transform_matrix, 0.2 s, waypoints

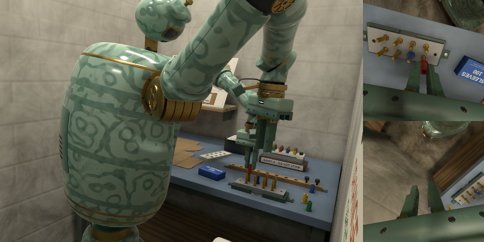R 313 -288 1030, -1 0 -100, -1 100 0, 19. L 470 -47 881, 0 1 -100, -59 81 0, 12. Base. Camera -148 -834 1203, 39 90 -18, 92 -39 7
right matrix: -1.000 -0.006 -0.008 0.313 -0.006 1.000 0.002 -0.288 0.008 0.002 -1.000 1.030; gripper: 0.019
left matrix: -0.807 -0.590 0.004 0.470 -0.590 0.807 0.005 -0.047 -0.006 0.002 -1.000 0.881; gripper: 0.012
base: 0.000 0.000 0.000

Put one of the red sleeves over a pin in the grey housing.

right matrix: -1.000 -0.006 -0.008 0.314 -0.006 1.000 0.002 -0.289 0.008 0.002 -1.000 1.030
left matrix: -0.811 -0.585 0.004 0.470 -0.585 0.811 0.009 -0.047 -0.008 0.005 -1.000 0.866; gripper: 0.000
base: 0.000 0.000 -0.001
